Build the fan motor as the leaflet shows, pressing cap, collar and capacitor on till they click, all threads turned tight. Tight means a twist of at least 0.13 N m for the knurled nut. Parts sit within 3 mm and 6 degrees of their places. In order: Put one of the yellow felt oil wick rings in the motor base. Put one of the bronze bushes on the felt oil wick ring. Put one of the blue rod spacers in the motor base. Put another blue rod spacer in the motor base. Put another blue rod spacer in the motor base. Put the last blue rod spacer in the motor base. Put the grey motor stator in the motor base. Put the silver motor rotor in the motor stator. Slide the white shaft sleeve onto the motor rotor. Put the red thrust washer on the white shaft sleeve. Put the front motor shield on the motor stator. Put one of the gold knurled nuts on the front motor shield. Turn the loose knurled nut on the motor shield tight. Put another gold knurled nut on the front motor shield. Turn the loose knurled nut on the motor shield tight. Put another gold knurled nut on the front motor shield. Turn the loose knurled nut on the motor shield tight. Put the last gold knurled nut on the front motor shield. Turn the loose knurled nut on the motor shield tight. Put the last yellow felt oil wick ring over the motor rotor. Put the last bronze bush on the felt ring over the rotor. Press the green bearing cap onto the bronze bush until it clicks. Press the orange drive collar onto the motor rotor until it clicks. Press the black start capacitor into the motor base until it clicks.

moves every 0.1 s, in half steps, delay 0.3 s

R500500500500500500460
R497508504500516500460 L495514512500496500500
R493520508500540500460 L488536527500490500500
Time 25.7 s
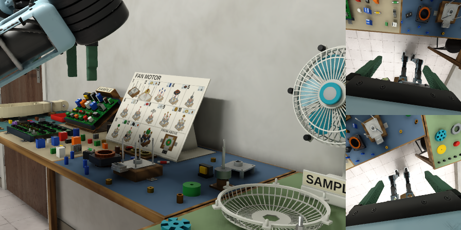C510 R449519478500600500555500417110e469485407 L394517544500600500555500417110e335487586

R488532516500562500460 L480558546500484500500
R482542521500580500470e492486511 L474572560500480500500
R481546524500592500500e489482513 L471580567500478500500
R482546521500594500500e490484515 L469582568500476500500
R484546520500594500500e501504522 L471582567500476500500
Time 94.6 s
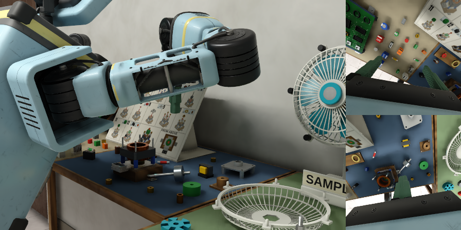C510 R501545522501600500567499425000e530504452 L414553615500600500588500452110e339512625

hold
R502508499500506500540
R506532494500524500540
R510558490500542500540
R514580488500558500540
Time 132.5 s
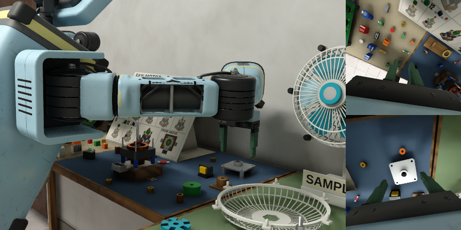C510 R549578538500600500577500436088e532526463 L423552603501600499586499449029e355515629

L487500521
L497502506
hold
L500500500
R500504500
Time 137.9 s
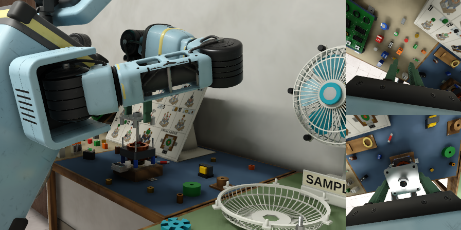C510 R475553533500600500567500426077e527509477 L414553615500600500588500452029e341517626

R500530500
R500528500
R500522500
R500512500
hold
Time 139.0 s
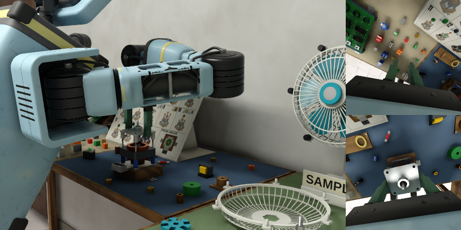C510 R475563533500600500567500426077e528515477 L414553615500600500588500452029e341517626

hold
R500502500
hold
hold
R500500500500500500511
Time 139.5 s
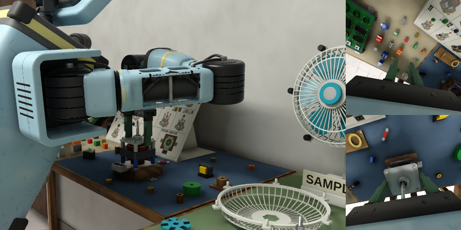C510 R475570533500600500567500426077e529519477 L414553615500600500588500452029e341517626

hold
hold
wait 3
R500470500
R500438500e496458500
R501414502500504500500
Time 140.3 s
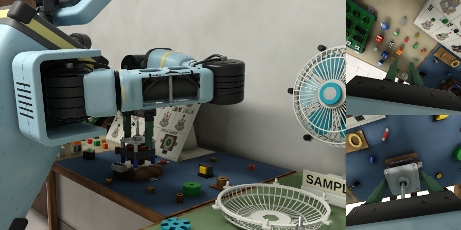C510 R475570533500600500567500426088e529519477 L414553615500600500588500452029e341517626

R504406503500512500460
R519428510501540497460
R536458519503570496460
R546482525503588496460e495472491
R550494527502596495471e494472494
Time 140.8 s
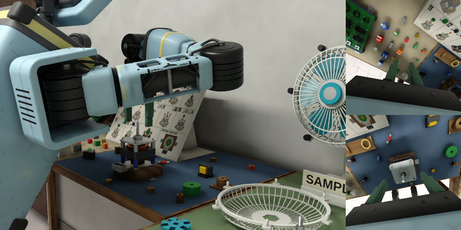C510 R476553533500600500564500423084e528509477 L414553615500600500588500452029e341518626

R550498527501600493500
R549498526499600494500
R549498526499600494500
R549498526497600495500e491484512
R548498524497598495500e489480513
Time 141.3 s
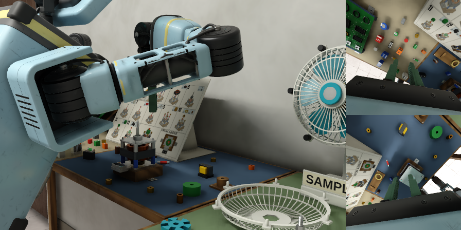C510 R487547540505600499489500401027e526502476 L414553615500600500588500452029e341518626

R546498525495598496500
R546498525495600496500
R546498525495600498500
R544498526495598498500
R542498527496598500500
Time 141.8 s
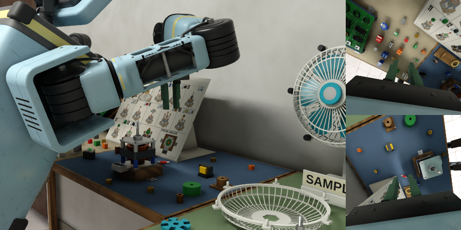C510 R500547547505599490413499450027e524498479 L414553615500600500588500452029e341517626

R542498527494598501500e489494517
R542498527495600503500
R542498530495600503500
R544500530495598503500
R543500531497598504500
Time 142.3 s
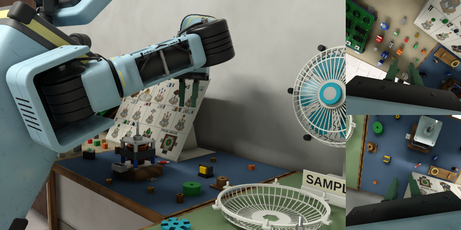C510 R513546554493599485409499540027e521497485 L414553615500600500588500452029e341518626

R543502533498598505500
R545514532498598505500
R543532533500594504500
R534564525500574504500
R523592517502548503500
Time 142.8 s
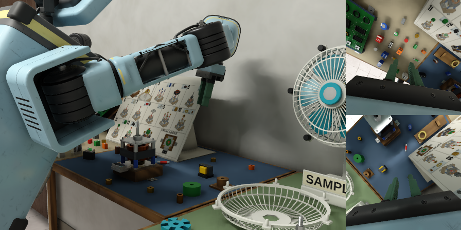C510 R525546562478597495478500598027e520499489 L414553615500600500588500452029e341518626

R515606510501528502500e513542495
R510604506500518500500
R505584504500512500500
R504558503502508499500
R503526501
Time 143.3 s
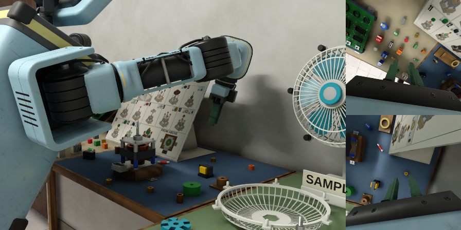C510 R533565568476597509537500593027e523508489 L414553615500600500588500452029e341517626

R500508500500500500500
hold
hold
hold
R500518500
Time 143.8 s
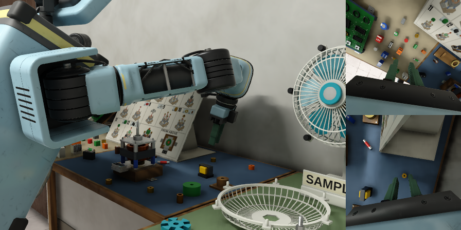C510 R534578568477597511543500590027e524515489 L414553615500600500588500452029e341517626

R500538500
R502554499
R503554501
R500544500
R500530500
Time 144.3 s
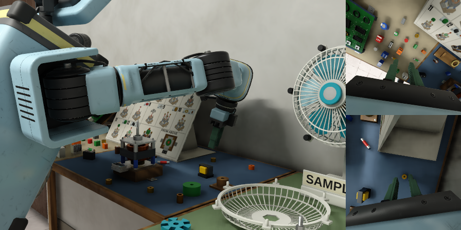C510 R533582569476597511543500590027e524517490 L414553615500600500588500452029e341517626

R500516500
hold
hold
R500500500500500500473
hold
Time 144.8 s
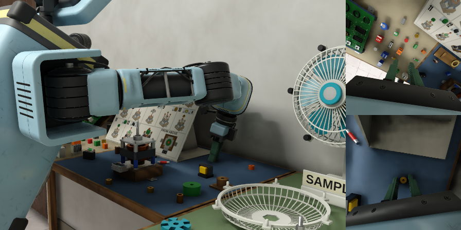C510 R534592569476597511543500590027e524522491 L414553615500600500588500452029e341517626

hold
hold
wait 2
R500470500
R500436500
R499408498500498500500
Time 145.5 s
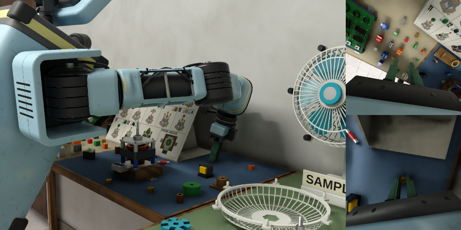C510 R534592569476597511543500590015e524522491 L414553615500600500588500452029e341517626

R498396497500494500500
R496390497500488500500
R496390497500484500500
R496390497500482500500
R495396496500478500500
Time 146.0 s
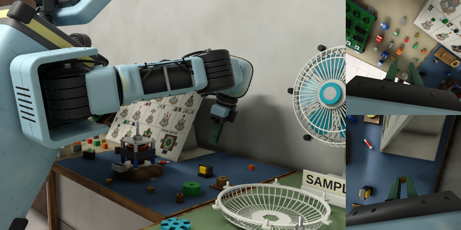C510 R534575568476597511541500591015e524513489 L414553615500600500588500452029e341517626

R490424490498456501500
R483454486498432501500
R480478484500414500500
R480490481500404500500
R482496480500402500500e484492520
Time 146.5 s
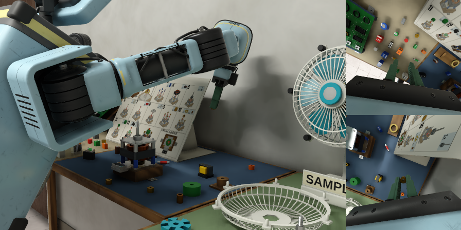C510 R532547567474597505518500598015e519502492 L414553615500600500588500452029e341517626

R483496482500400500500
R483496482502400499500
R484496484502400499500e495480496
R486498483500400500500e494472490
R485500485500402500500
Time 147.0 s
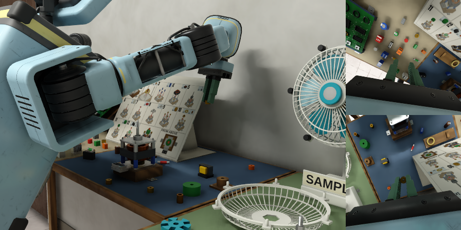C510 R527544562480597483436500577015e515500498 L414553615500600500588500452029e341517626

R486502487500410500500
R489508488500416500500
R488518491500412500500
R486526492500406500500
R483530491500402500500e519504469
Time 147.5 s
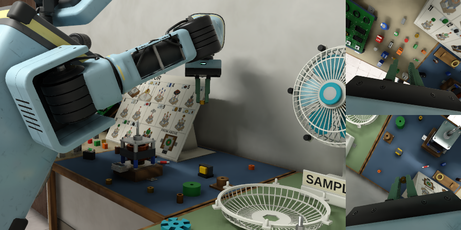C510 R523543558501597474400500496015e515495495 L414553615500600500588500452029e341518626

R483530491500402500500e519502464
R484530493500402500500e521508463
R483530494498400501500e523514462
R480530493498400501500e523516460
R478532494500400500500e525526459
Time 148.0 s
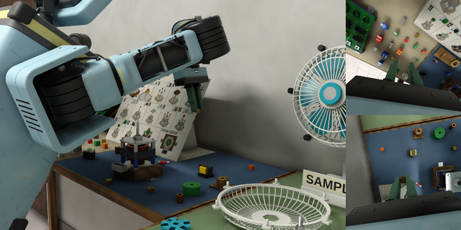C510 R519550555521597485440500420015e520496487 L414553615500600500588500452029e341518626

R478532494501402502500e525534459
R478530494500406500500
R483522494500424500500
R486516496500448500500
R493508499498474501500
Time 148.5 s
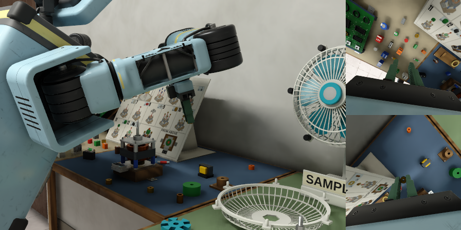C510 R513559553525597508529500404015e526502476 L414553615500600500588500452029e341518626

R498502501498492501500
hold
R500500500
B499500500
B491497501
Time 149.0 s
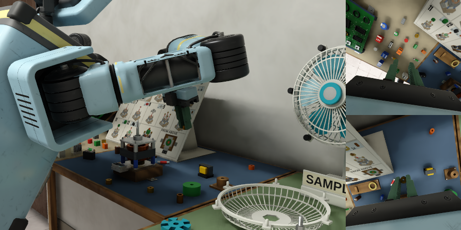C510 R510562553519597517566500425015e529506472 L414553615500600500588500452029e341518626

B477492503
R497496495502500499500 B465488505
B462487505
R498498497 B469489503
B485494501
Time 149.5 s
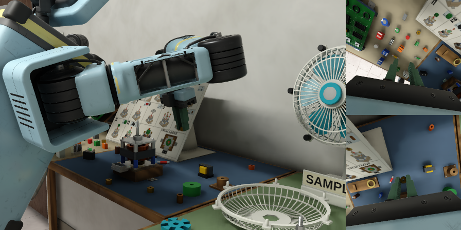C510 R507563548519597516566500425015e526506468 L411553611499600499588500452029e338518622

hold
hold
hold
hold
hold
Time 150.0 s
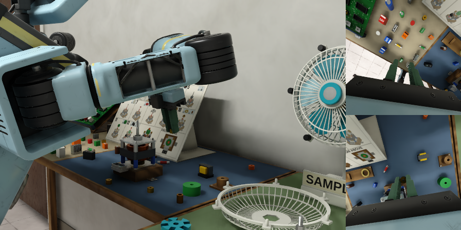C510 R501562539519597518567501425015e520506457 L404553600500600500588500453029e330518610

hold
hold
hold
hold
R482484487
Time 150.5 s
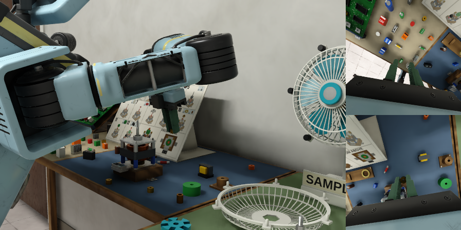C510 R501562539519597518567500425015e520506458 L404553600500600500588500453029e331518610

R461466476
R445448467
R437442461
R443450463
R449466466e489468497
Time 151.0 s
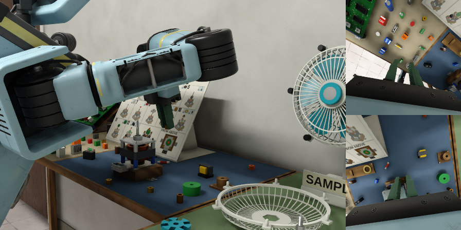C510 R496557536519597518567501425015e520504457 L404553600500600500588500453029e331518610

R447486466
R441500464
R452512472
R471522482
R489540492498498501500
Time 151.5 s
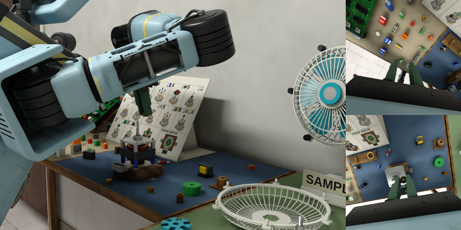C510 R480548526519597518567500425015e518496455 L404553600500600500588500453029e331517610

R497556499
R500554500e505522509
R500542500
R500522500
R500508500
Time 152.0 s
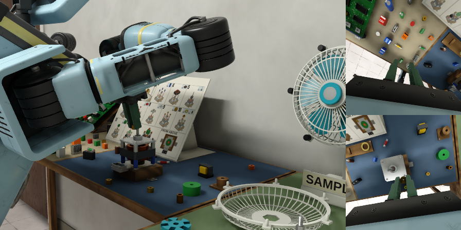C510 R474558522519597517567500426015e518499458 L404553600500600500588500453029e331517610

hold
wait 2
R502506499500502500500
R504514500
R503516501
R500514500
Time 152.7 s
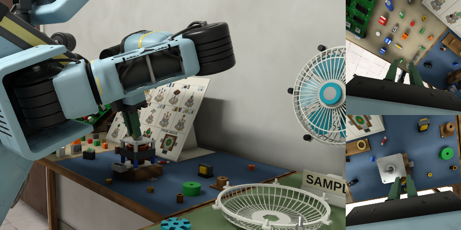C510 R474562522519597517567500426015e519501459 L404553600500600500588500453029e331517610

R500508500
R500504500
R500500500
hold
R500500500500500500510
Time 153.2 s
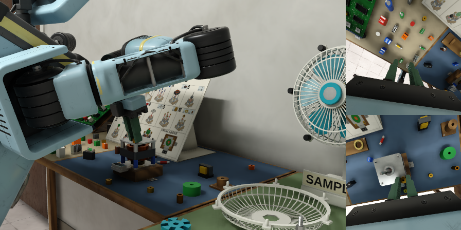C510 R475565522519597517567500425015e519503459 L404553600500600500588500453029e331517610

R500500500500500500509
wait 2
R500500500498500501500
R500500500489500513500
R499500498479500523500
R500500500478500526500
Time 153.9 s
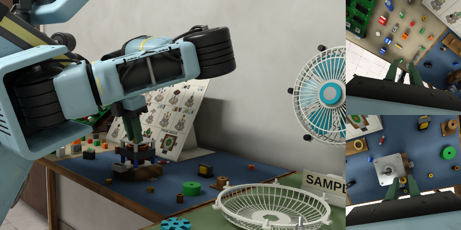C510 R475565522519597517567500425024e519503459 L404553600500600500588500453029e331517610

R498500501480500522476
R499500498489500513500
hold
hold
hold
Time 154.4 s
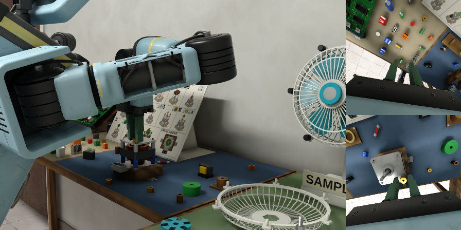C510 R475565522501600501567500425024e520506459 L404553600500600500588500453029e331517610

hold
R500500500500546500500e496484500
R500500500500594500500
R500500500500612500500
R500500500500612500500
R500500500500612500500e495478498
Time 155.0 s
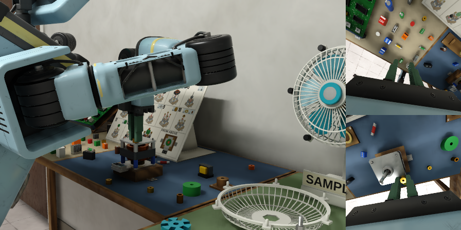C510 R475565522500600500556500417015e520506459 L404553600500600500588500453029e331518610

R500500500500612500500
R500500500500612500500
R500500500500612500500e496484497
R500500500500612500500
R500500500500612500500e491476500
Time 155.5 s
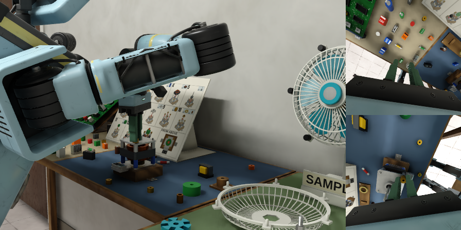C510 R475566522500600500456500410015e519501459 L404553600500600500588500453029e331518610

R500500500500614500500
R500500500500614500500
R500500500500612500500e491478500
R500500500500612500500
R500500500500612500500
